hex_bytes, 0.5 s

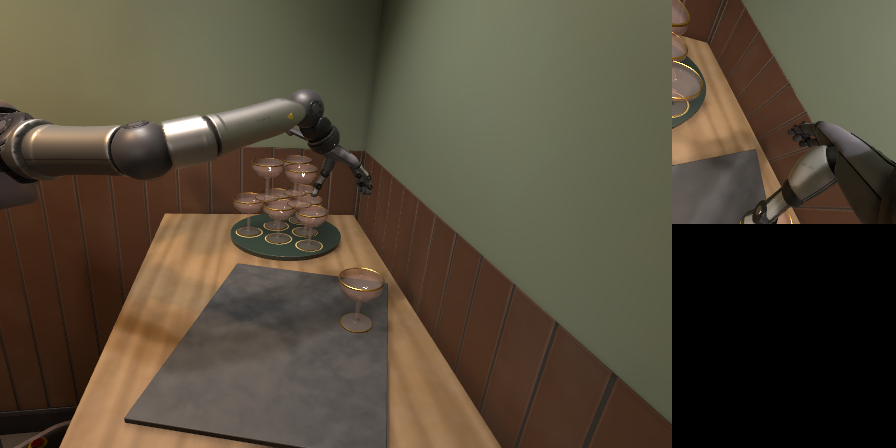R 31 282 880, 0 100 0, 88 0 48, 81, tips 12 -19 99, 18 98 99, 3 98 100, -11 99 97. Base. Camera 525, 3 37 93, 100 -8 0

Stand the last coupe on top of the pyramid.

315778ACF800800800000800800800800800800800800800800800800800800800
